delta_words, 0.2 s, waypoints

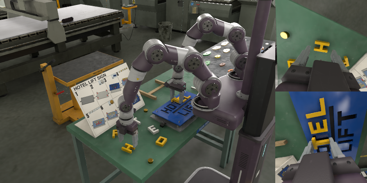R 207 800 1300, 0 100 0, 73 0 -68, 55. L -82 818 944, 0 100 0, -85 0 52, 72. Base. Camera 871, -2 49 87, 100 4 0

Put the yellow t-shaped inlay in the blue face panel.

R down 8 tipaway 0 close 10 L left 2 down 21 near 1 tipaway 0 B500500500
